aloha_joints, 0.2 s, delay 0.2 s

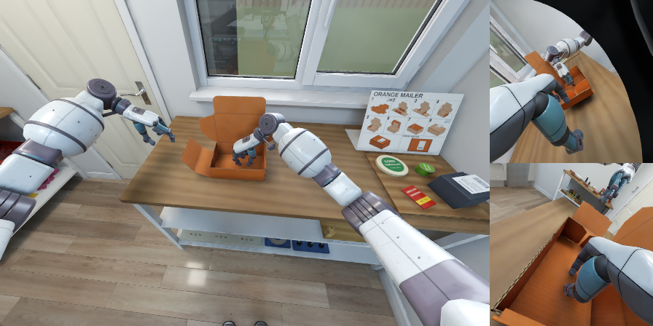R joints 63 23 -45 87 71 -78 -44, 709 6 22, 0 -1 -100, 8 100 -1, 9, tips 22 36 153, 24 77 153, 9 54 91. L joints 71 50 -41 72 110 -92 -78, 725 367 152, -2 -20 -98, 4 98 -20, 48, tips 24 -13 147, 21 -109 151, 8 -54 92. Torso joints 512. Base. Head 0 48. Camera 168 0 622, 67 0 -74, 0 -100 0
[1.243, 0.873, -0.707, 1.255, 1.924, -1.603, -1.354, 0.40, 0.024, -0.013, 0.147, 0.021, -0.109, 0.151, 0.008, -0.054, 0.092, 1.093, 0.394, -0.788, 1.513, 1.231, -1.369, -0.771, 0.08, 0.022, 0.036, 0.153, 0.024, 0.077, 0.153, 0.009, 0.054, 0.091, 0.512, 0.000, 0.000, 0.000, 0.000, 0.839]

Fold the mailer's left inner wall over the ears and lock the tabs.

[1.250, 0.868, -0.709, 1.245, 1.922, -1.607, -1.357, 0.70, 0.021, 0.013, 0.152, 0.021, -0.129, 0.153, 0.009, -0.055, 0.093, 1.080, 0.392, -0.788, 1.497, 1.233, -1.351, -0.793, 0.12, 0.021, 0.034, 0.153, 0.023, 0.082, 0.155, 0.009, 0.054, 0.090, 0.511, 0.000, 0.000, 0.000, 0.001, 0.839]
